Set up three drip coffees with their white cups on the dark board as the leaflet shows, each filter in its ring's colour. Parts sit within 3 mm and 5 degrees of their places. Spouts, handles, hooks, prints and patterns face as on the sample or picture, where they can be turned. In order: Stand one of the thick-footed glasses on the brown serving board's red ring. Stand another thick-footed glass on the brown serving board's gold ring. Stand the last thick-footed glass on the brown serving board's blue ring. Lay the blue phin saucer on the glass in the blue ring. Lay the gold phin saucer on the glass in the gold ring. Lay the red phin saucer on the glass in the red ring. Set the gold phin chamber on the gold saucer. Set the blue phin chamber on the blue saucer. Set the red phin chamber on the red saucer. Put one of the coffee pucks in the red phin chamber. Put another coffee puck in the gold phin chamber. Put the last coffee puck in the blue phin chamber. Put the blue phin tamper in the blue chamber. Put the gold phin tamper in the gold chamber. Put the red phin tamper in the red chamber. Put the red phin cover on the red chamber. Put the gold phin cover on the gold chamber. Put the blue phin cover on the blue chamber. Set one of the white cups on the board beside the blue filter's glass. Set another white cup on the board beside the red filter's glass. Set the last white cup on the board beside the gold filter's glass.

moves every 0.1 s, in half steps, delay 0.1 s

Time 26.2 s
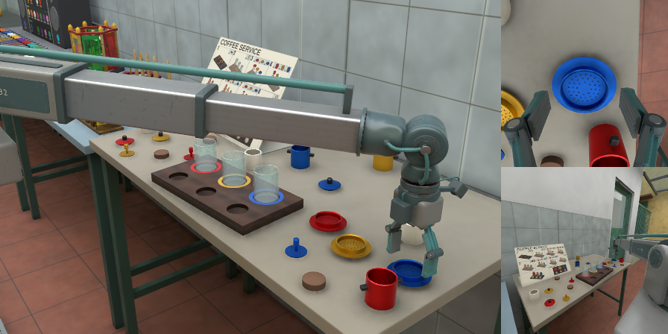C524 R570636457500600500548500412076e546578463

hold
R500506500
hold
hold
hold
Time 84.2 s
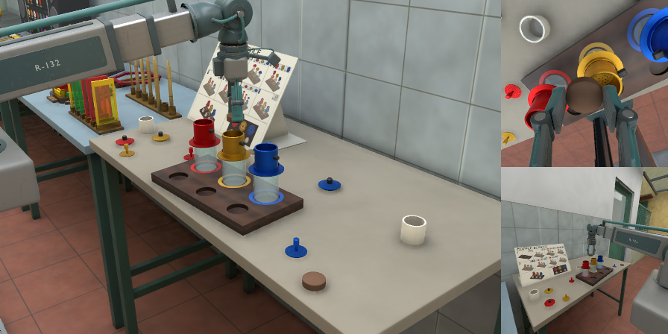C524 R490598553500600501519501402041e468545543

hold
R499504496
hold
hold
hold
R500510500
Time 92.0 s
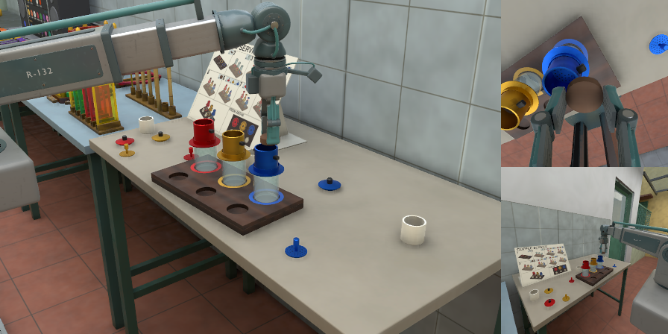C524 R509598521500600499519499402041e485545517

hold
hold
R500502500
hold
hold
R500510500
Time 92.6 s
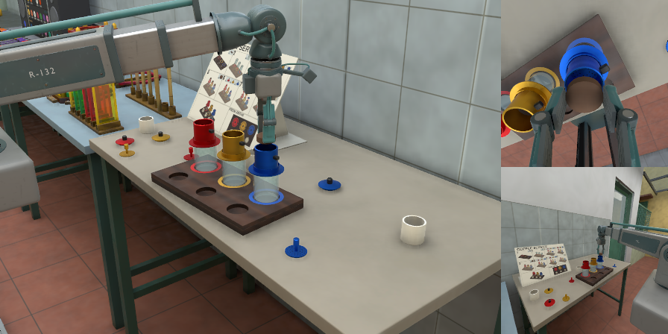C524 R508600527500600500519500402041e484547522

R500518500
R500524500
R500522500
R500520500
R500516500500500500510
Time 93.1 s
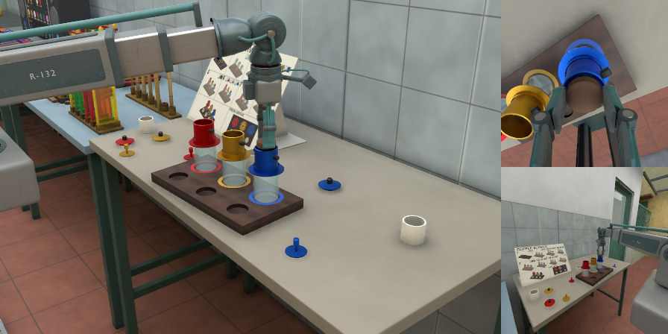C524 R508603527500600500519500402041e484549522

R500512500500500500508
R500506500
hold
hold
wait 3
R503484491
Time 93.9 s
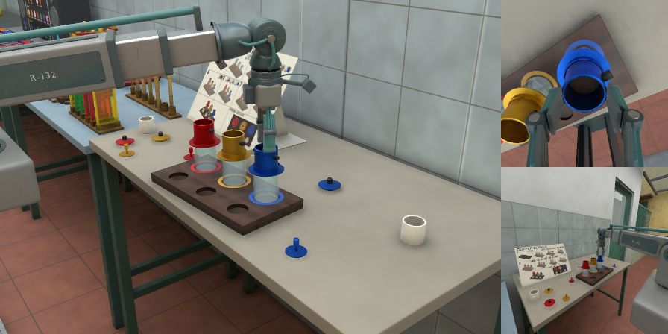C524 R508606527500600500519500402049e484551521

R507472479500500500481
R516466446
R524472412
R533490382
R537510366
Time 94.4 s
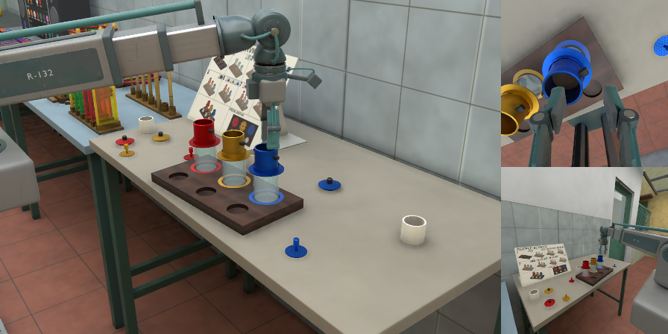C524 R510601518500600500519500402038e485547516

R537530364
R536546365
R535564372
R532580383499500499500
R527600403
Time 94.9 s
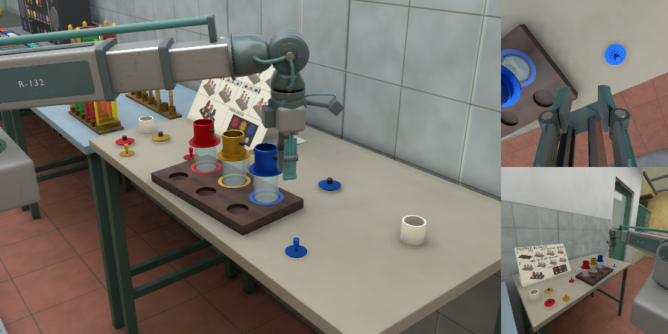C524 R518608491500600501519501402030e492552493

R520610425
R513600452
R508578472
R503548489
hold
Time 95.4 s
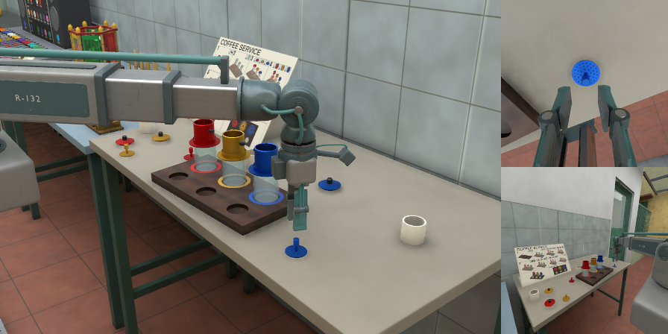C524 R521627479500600500519500402030e496568481

hold
hold
hold
R500516500
R500530500
R500538500
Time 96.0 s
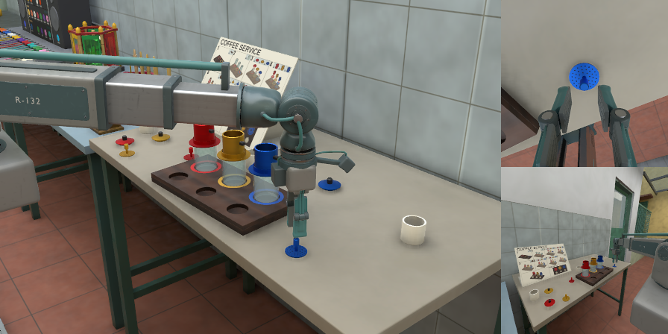C524 R521630478500600500519500402030e496571481

R500534500500500500477
R500522500
R501512501
hold
hold
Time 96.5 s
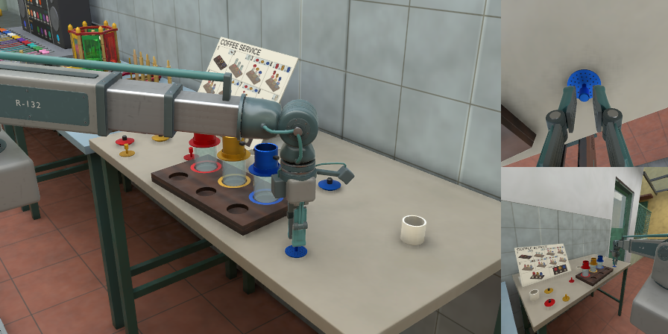C524 R521636478500600500519500402013e496576481

hold
hold
R500502500500500500495
hold
hold
R500486500
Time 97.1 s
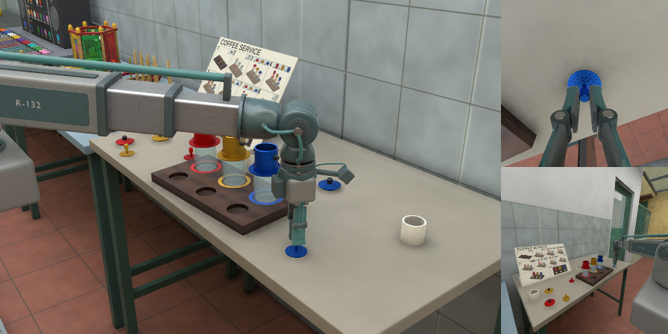C524 R521636478500600500519500402011e496576481

R499466504
R495434517
R491408536
R484392560
R479386577
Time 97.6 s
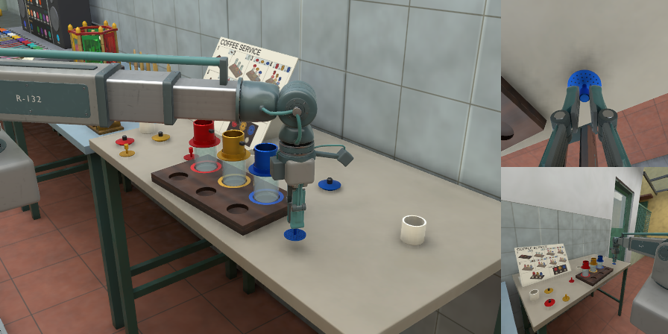C524 R520625482500600500519500402011e496569483

R475388590
R472392598
R471398602
R469404609
R468412614501500501500
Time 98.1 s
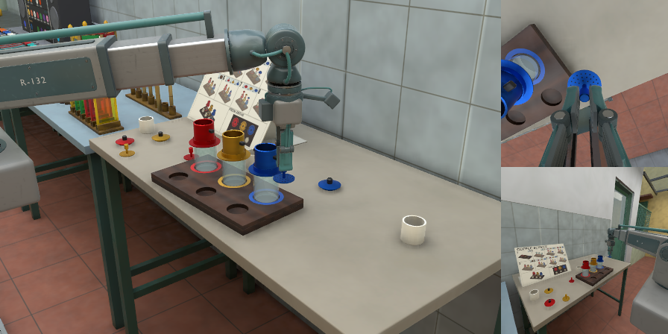C524 R515603500501600499519499402011e491551498

R467424618
R468450614
R471480605
R477512578
R485530550
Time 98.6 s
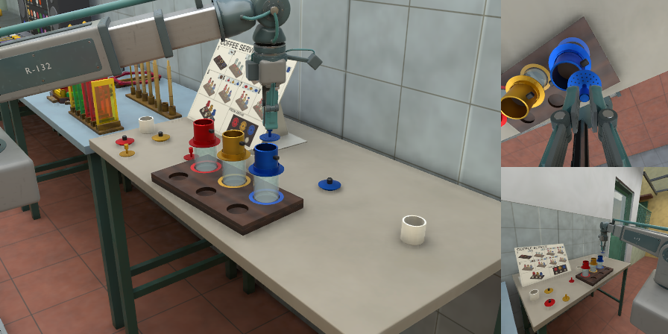C524 R509592522500600500519500402011e485539517

R493530524
hold
hold
hold
hold
R500516500
